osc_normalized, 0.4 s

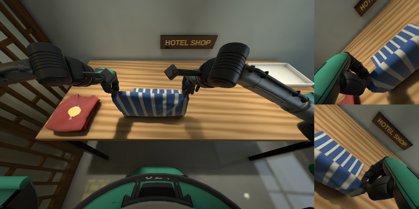R 402 -115 1016, 3 0 -100, 100 2 3, 0, tips 17 49 120, 20 60 126, 3 55 124, -12 52 122, -27 54 110. L 407 170 1015, 4 -1 -100, -98 20 -4, 0, tips 14 -48 121, 17 -59 126, 4 -53 125, -13 -49 122, -27 -51 109. Base. Head 0 48. Camera 116 0 1324, 60 0 -80, 0 -100 0

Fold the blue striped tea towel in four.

[0.123, -0.017, -0.091, 0.000, -0.019, -0.032, 1.00, 0.000, 0.000, 0.000, 0.000, 0.000, 0.000, 0.000, 0.000, 0.000, 0.000, 0.000, 0.000, 0.000, 0.000, 0.000, 0.154, -0.016, -0.089, 0.000, -0.015, -0.006, 1.00, 0.000, 0.000, 0.000, 0.000, 0.000, 0.000, 0.000, 0.000, 0.000, 0.000, 0.000, 0.000, 0.000, 0.000, 0.000, 0.000, 0.000, 0.000, 0.000, 0.000]
